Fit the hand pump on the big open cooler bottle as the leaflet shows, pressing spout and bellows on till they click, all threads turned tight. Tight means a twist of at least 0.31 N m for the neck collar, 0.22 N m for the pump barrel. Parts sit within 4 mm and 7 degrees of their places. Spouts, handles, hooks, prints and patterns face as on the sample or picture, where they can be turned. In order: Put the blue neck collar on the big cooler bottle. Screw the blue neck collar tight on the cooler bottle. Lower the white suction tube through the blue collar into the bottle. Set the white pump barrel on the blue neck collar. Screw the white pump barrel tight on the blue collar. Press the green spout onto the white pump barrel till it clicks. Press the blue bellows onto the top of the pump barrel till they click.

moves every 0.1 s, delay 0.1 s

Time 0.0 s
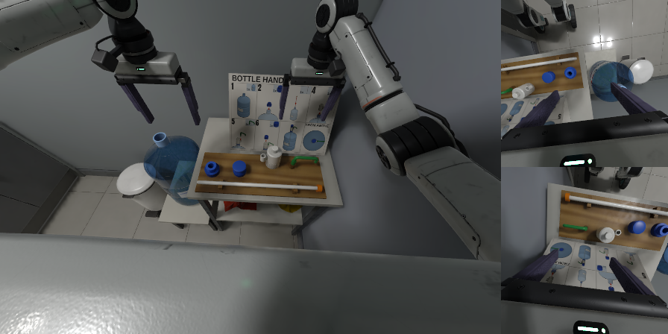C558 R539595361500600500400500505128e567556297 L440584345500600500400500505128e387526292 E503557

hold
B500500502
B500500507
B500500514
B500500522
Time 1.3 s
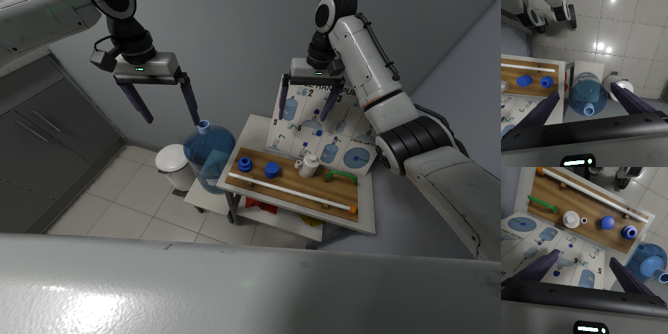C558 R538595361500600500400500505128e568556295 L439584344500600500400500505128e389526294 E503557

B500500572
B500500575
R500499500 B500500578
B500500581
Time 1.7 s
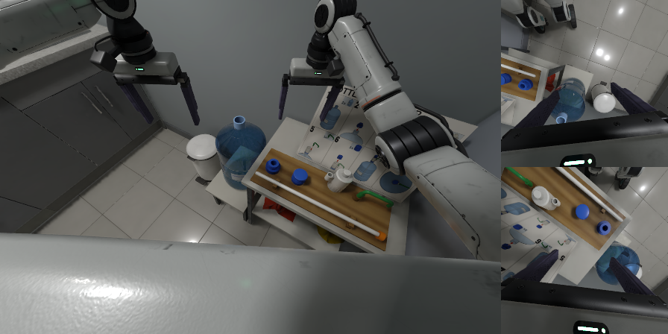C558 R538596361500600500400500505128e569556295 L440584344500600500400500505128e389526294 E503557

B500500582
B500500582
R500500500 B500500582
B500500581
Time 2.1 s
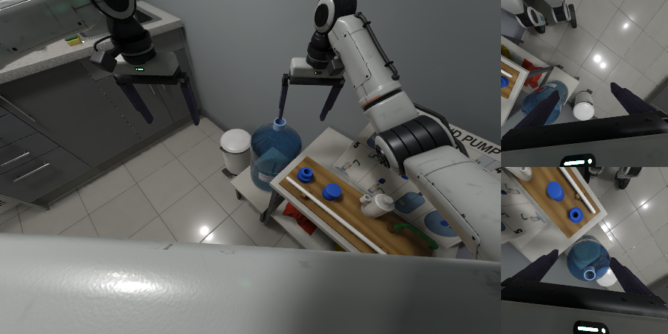C558 R538595361500600500400500505128e569556295 L440584344500600500400500505128e389526295 E503557

B500500580
B500500579
B500500576
B500500573
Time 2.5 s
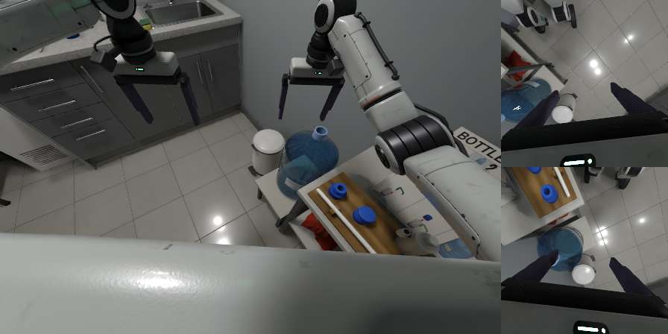C558 R538595361500600500400500505128e569556295 L440584344500600500400500505128e389526294 E503557

B500500569
B500500565
B500500560
R501500500 B500500555
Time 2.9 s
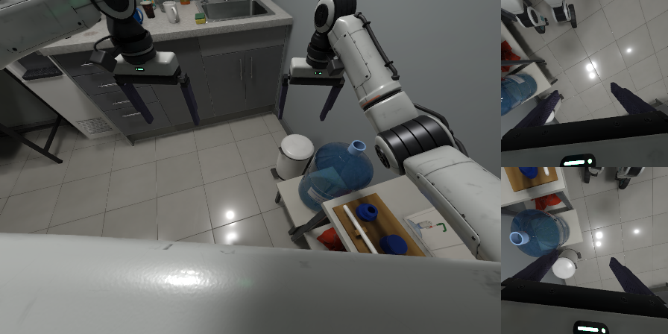C558 R538595361500600500400500505128e568556296 L440584344500600500400500505128e389526294 E503557

B500500549
B500500543
B500500537
L501500500 B500500530
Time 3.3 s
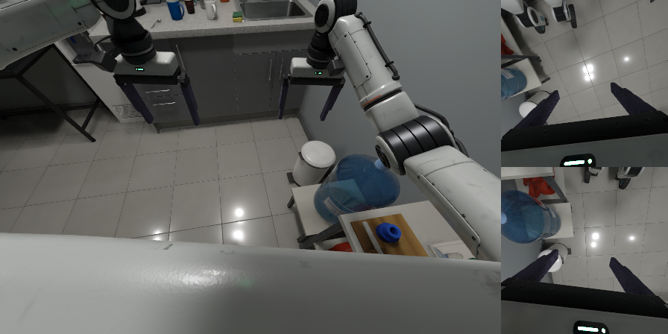C558 R538595361500600500400500505128e567556296 L440584344500600500400500505128e388526293 E503557

R501500500 B500500523
B500500516
L501500501 B500500508
R501500500 B502500502
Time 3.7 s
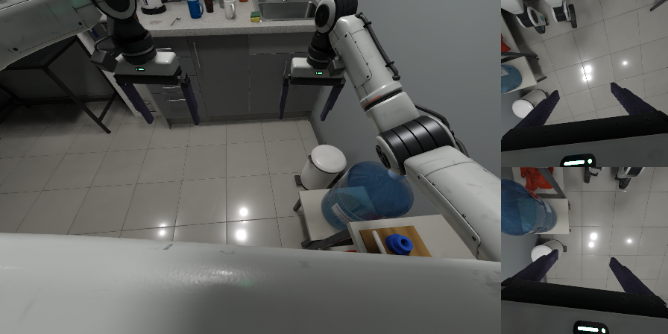C558 R539595361500600500400500505128e567556297 L440584344500600500400500505128e387526292 E503557

B509500500
R500501500 B519500500
B529500500
B539500500
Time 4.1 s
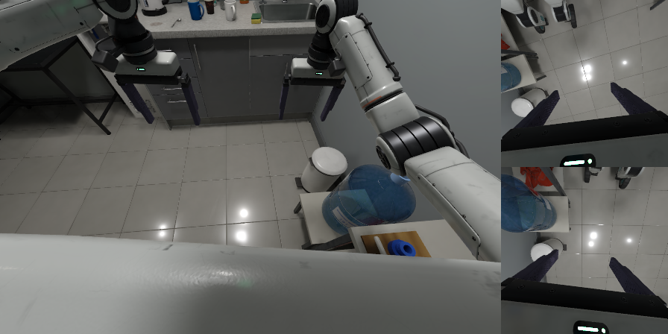C557 R539595361500600500400500505128e567556296 L440584345500600500400500505128e387526290 E503557

B547500500
B554500500
B559500500
B563500500
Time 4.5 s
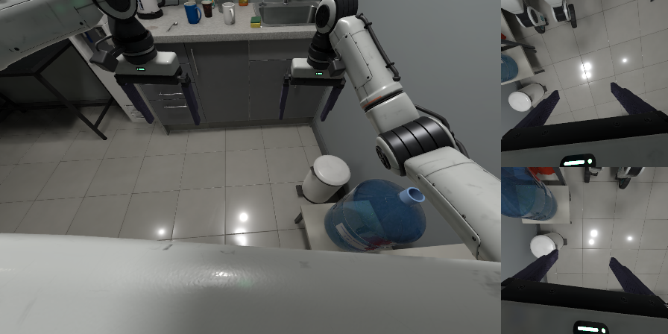C557 R539595361500600500400500505128e567556294 L440584345500600500400500505128e387526288 E503557

B565500500
B566500500
B565500500
B563500500
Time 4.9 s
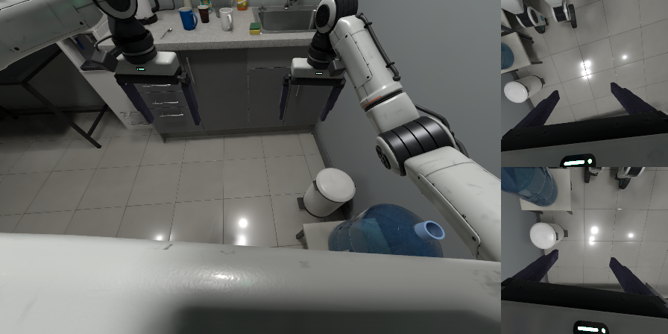C558 R539595361500600500400500505128e566556293 L440584345500600500400500505128e387526288 E503557

B558500500
B552500499
B545500499
B537500500
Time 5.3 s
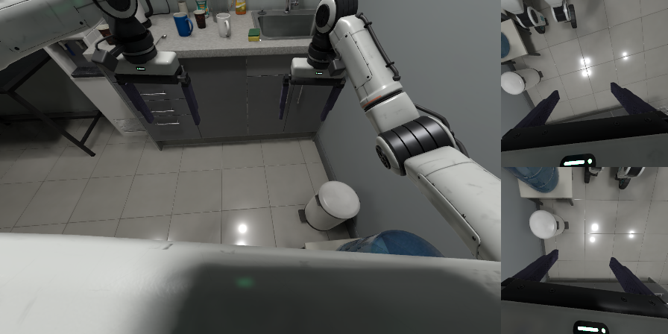C558 R539596361500600500400500505128e566556294 L440584344500600500400500505128e387526289 E503557

B527500500
B517500500
B507500500
B501500497
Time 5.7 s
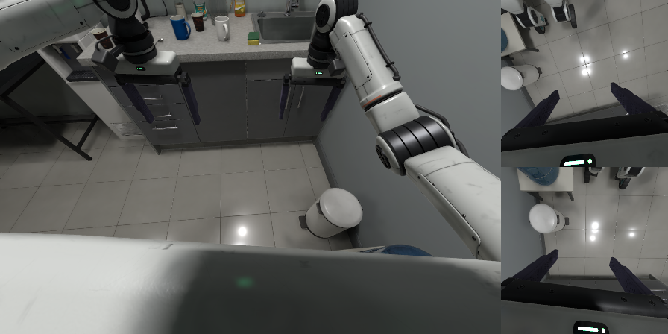C558 R539596361500600500400500505128e567556296 L440584344500600500400500505128e387526291 E503557

R500499499 B499500490
B500500482
B500500474
R502501500 L501500500 B500500466
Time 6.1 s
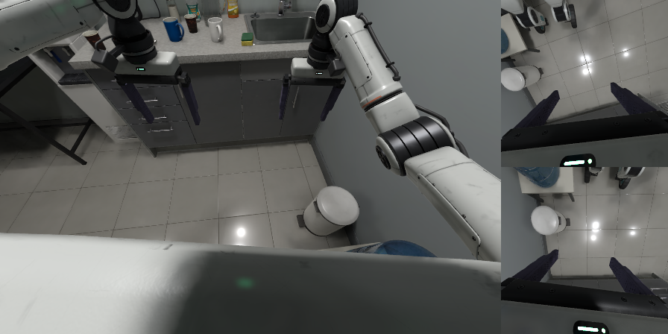C558 R539595361500600500400500505128e566556298 L440584345500600500400500505128e387526290 E503557

L501500500 B500500459
B500500452
B500500446
L501500500 B500500441
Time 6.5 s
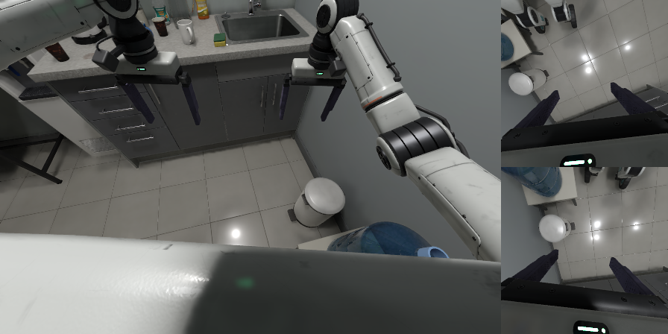C558 R539596361500600500400500505128e565556299 L440584345500600500400500505128e386526289 E503557

B500500436
R501500500 B499500431
B499500427
B499500424
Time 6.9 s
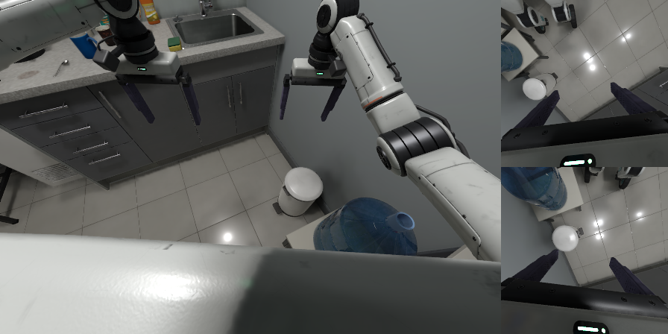C558 R539596361500600500400500505128e565556299 L440584345500600500400500505128e386526289 E503557

B499500421
B499500419
B500500419
B500500419
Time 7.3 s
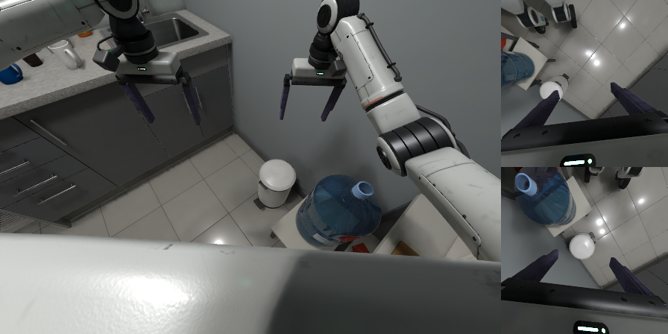C558 R539596361500600500400500505128e564556299 L440584345500600500400500505128e385526288 E503557

B499500419
B499500421
R500499499 B499500423
B499500426
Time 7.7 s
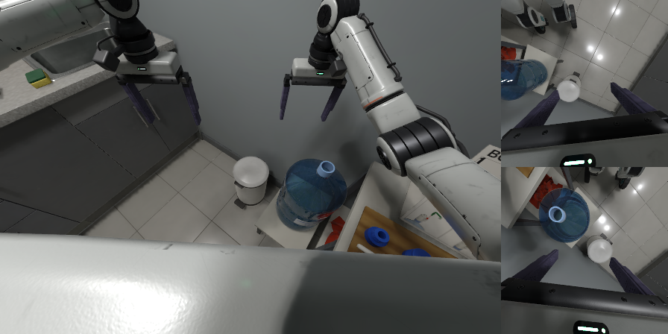C558 R539595361500600500400500505128e565556299 L440584345500600500400500505128e385526289 E503557

B500500429
B500500434
B499500439
B499500444
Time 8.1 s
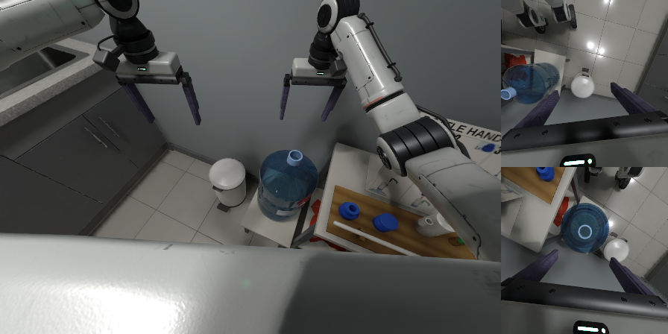C558 R539595361500600500400500505128e565556299 L440584345500600500400500505128e386526289 E503557

B500500450
B500500457
B500500464
R499500500 B499500471
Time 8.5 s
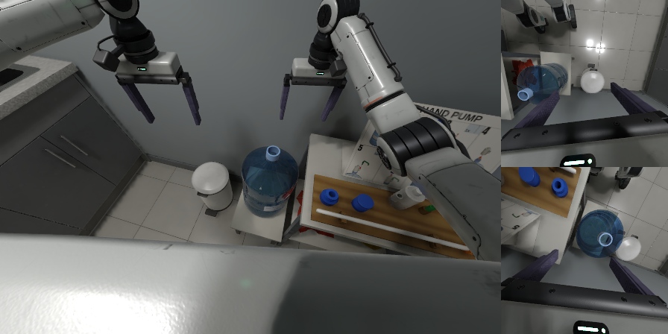C558 R539595361500600500400500505128e566556298 L440584345500600500400500505128e387526290 E503557

L499500500 B499500479
R499500500 B500500487
R498500500 L498500499
R499500501
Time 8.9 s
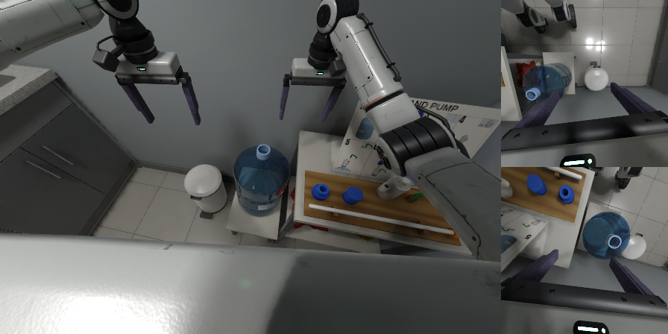C558 R539595361500600500400500505128e567556297 L440584345500600500400500505128e387526292 E503557

hold
hold
hold
hold
hold
